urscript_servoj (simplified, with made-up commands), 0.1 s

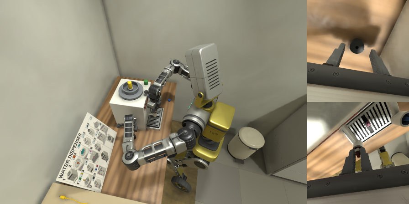R joints 99 8 -90 101 -81 90 -85, 347 43 198, -1 -1 -100, -4 -100 1, 13. L joints 73 51 -89 103 -103 81 -107, 433 228 46, 0 0 -100, 34 -94 0, 60. Torso joints 349. Base. Camera 7 610 1066, 34 -55 -76, -86 -51 -1
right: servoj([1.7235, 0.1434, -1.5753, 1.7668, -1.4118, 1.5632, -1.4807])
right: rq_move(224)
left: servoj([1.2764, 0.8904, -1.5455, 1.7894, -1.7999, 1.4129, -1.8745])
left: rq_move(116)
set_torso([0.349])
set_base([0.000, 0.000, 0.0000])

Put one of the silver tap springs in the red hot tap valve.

right: servoj([1.7135, 0.1430, -1.5848, 1.7692, -1.4234, 1.5546, -1.4797])
right: rq_move(255)
set_base([0.000, 0.000, -0.0002])
